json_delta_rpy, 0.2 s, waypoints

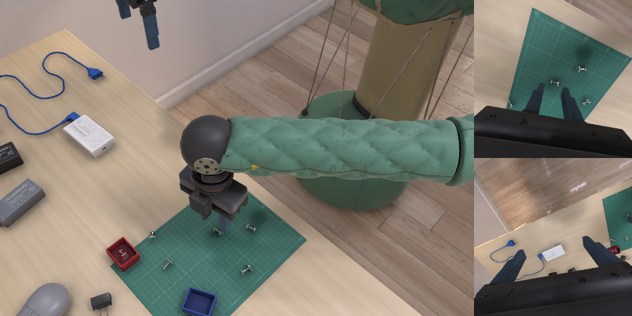R 835 7 258, 0 0 -100, 0 100 0, 110. L 883 339 51, 0 0 -100, -34 94 0, 33. Camera 1084 703 744, -35 -52 -78, -82 57 0

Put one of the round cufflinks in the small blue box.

{"right": {"position": {"x": 0.6, "y": -1.0, "z": -0.8}, "rotation": {"roll": 0.1, "pitch": 0.0, "yaw": 0.0}}, "left": {"position": {"x": -5.6, "y": 2.0, "z": -3.1}, "rotation": {"roll": -0.1, "pitch": 0.1, "yaw": 0.5}}}
